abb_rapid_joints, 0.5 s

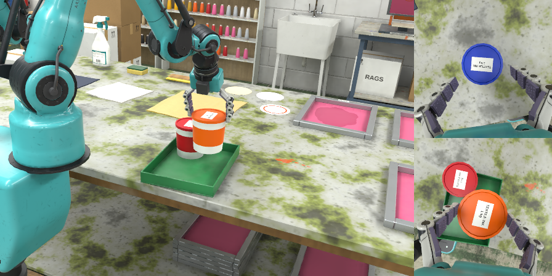R joints 31 21 146 13 73 141, 476 -376 179, 36 4 -93, 10 -99 0, 104. L joints 13 30 153 7 71 161, 533 262 135, 35 -3 -94, -9 -100 0, 116. Torso joints 283. Camera -635 -821 634, 85 34 -40, 40 -92 5
T_ROB_R: MoveAbsJ [30.6,20.8,146.4,13.3,72.7,141.4], vmax, fine, tool0;
T_ROB_R: g_MoveTo 104.1;
T_ROB_L: MoveAbsJ [12.7,29.6,153.3,6.6,70.5,160.9], vmax, fine, tool0;
T_ROB_L: g_MoveTo 115.6;
Set_torso [282.9];

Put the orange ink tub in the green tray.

T_ROB_R: MoveAbsJ [30.7,33.0,159.6,13.2,72.9,141.3], vmax, fine, tool0;
T_ROB_R: g_MoveTo 94.5;
T_ROB_L: MoveAbsJ [11.7,35.9,155.2,5.8,70.8,162.6], vmax, fine, tool0;
